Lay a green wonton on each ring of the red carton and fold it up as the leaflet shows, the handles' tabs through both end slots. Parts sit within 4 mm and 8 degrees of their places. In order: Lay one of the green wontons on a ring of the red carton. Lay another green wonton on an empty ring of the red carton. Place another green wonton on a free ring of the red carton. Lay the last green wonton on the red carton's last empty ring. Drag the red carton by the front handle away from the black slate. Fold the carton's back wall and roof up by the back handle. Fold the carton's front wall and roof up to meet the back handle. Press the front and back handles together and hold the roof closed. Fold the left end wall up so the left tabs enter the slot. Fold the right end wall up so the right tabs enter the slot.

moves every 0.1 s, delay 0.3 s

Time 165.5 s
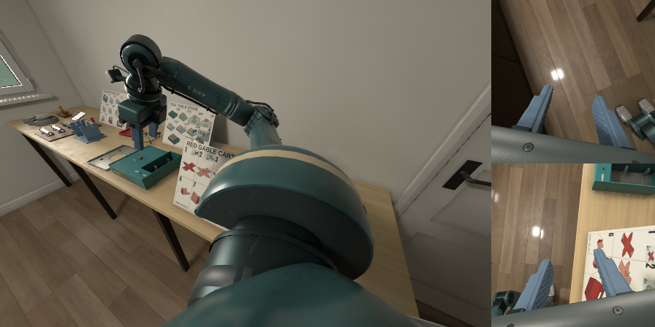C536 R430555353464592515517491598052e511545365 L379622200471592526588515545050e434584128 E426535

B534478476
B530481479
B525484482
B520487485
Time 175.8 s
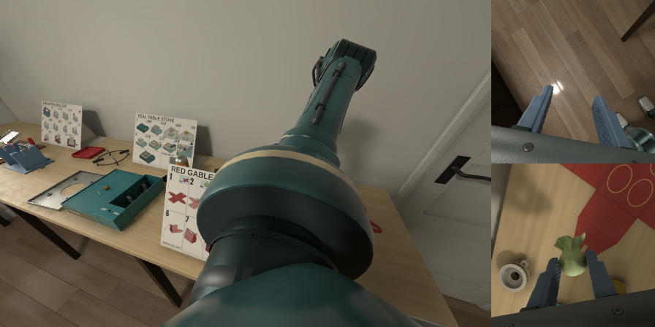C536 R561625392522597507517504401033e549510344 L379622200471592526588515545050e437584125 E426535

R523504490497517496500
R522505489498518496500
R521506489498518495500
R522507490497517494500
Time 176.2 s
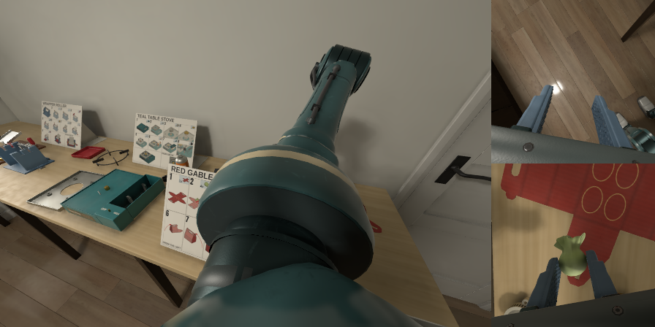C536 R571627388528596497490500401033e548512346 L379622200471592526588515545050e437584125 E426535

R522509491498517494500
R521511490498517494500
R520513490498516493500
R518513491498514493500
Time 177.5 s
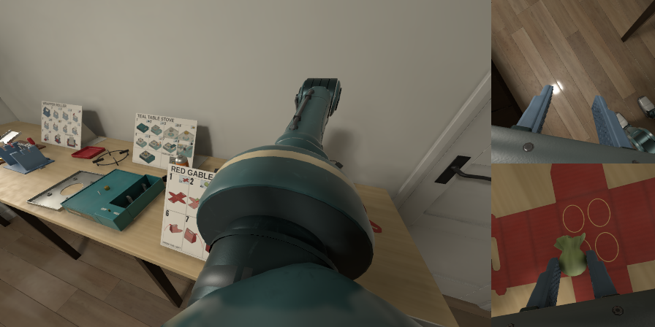C536 R588635379538589476445500416033e544526353 L379622199471592526588515545050e437584125 E426535

R500518499e492516506
R500509500
R500503500
hold
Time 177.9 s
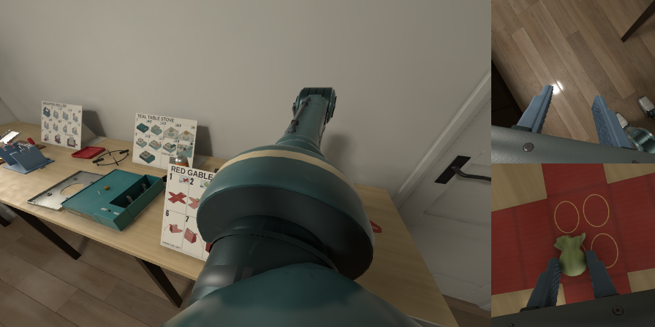C536 R588644377538589476447500415033e542533356 L379622199471592526588515545050e437584125 E426535

hold
R500501500
R500502501500500500505
hold
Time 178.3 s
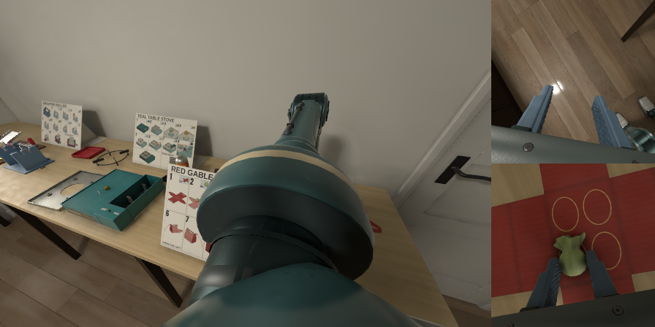C536 R588645377538589476447500415033e541534356 L379622199471592526588515545050e437584125 E426535

hold
hold
R500498500
R498489501
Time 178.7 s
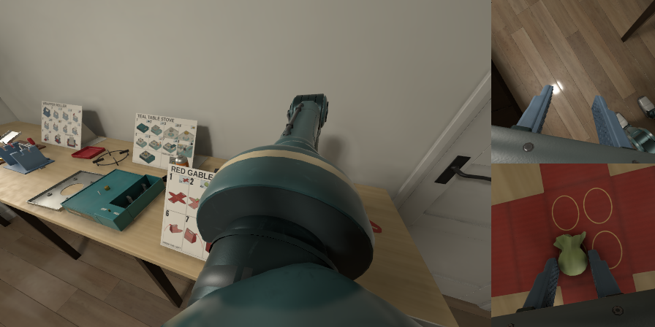C536 R588646378538589476447500415038e541535356 L379622199471592526588515545050e437584125 E426535

R494479502
R485474506502498503500
R474475511503495506504
R461480515505493510500
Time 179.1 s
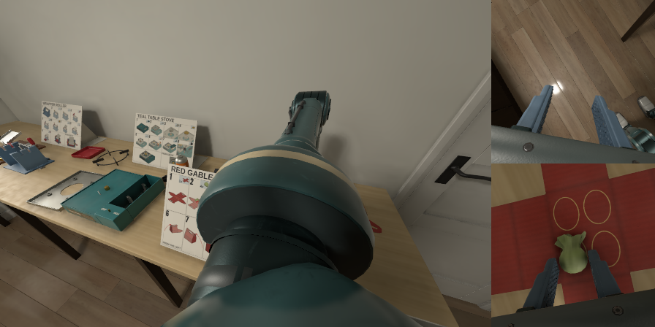C536 R586641378538589476447500415038e542530355 L379622199471592526588515545050e437584125 E426535

R452485518506491513503
R448488519506490514500
R448490518505490514500
R447492518505490514500e508494493
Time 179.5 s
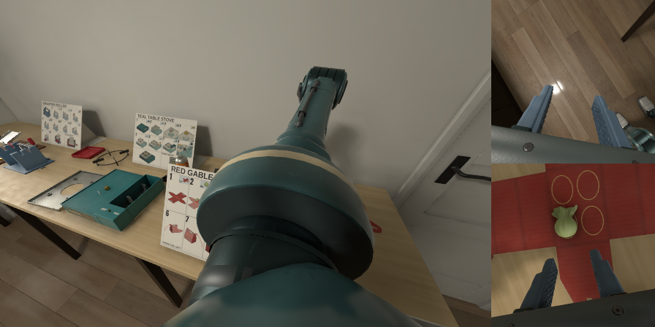C536 R571632384527595486456499410045e544518350 L379622199471592526588515545050e437584125 E426535

R446494519505490513500e508500495
R446497518504489513500
R447499518503489513500
R447501518503490513500
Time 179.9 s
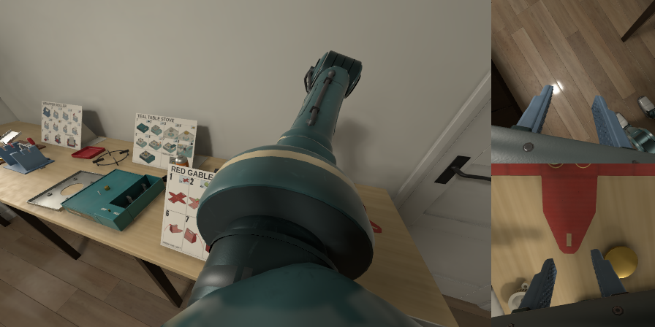C536 R547628393509600496471499404045e547514348 L379622200471592526588515545050e437584125 E426535

R447502518502490513500
R447503517501490514500
R446504516501490514500
R447506516501490515500
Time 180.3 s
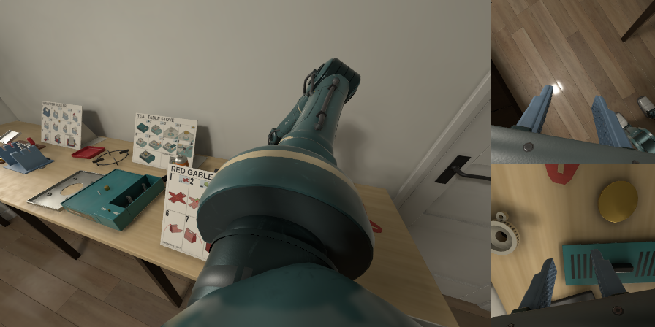C536 R523628401489599500487499401045e547520350 L379621200471592526588515545050e437584125 E426535

R449506516501490515500
R455505514501491513500
R464504511500493511500
R480502506500496507500
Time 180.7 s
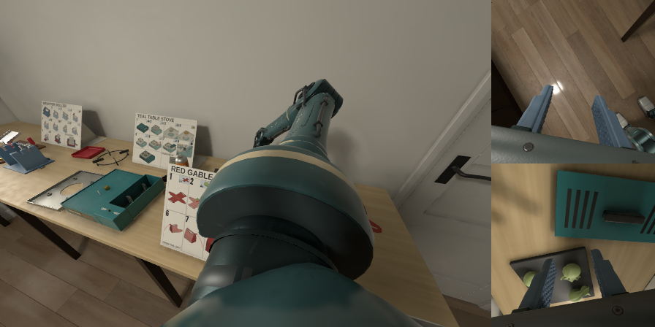C536 R500630408467594498503499400045e543531355 L379621199471592526588515545050e437584125 E426535

R494501502
hold
hold
hold
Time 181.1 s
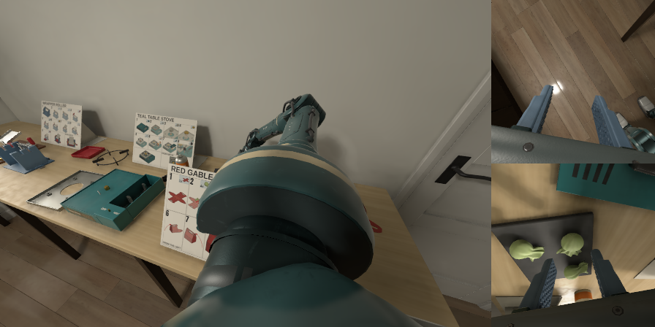C536 R490631411457590495510500400045e538537357 L379621199471592526588515545050e437584125 E426535

hold
R496515499
R493529498500500499500
R492530499
R495523500
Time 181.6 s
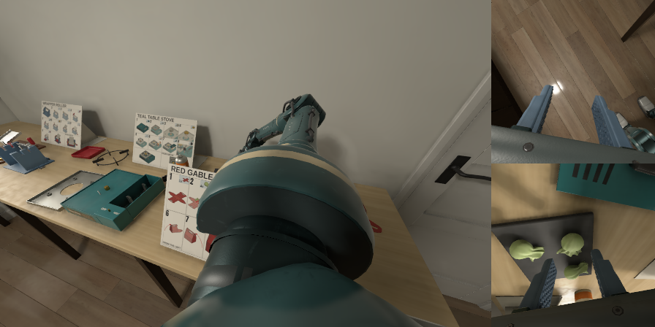C536 R489634411457590495510500400045e537538358 L379621200471592526588515545050e437584125 E426535

R498513500501500500500
hold
hold
R500500500500500500497
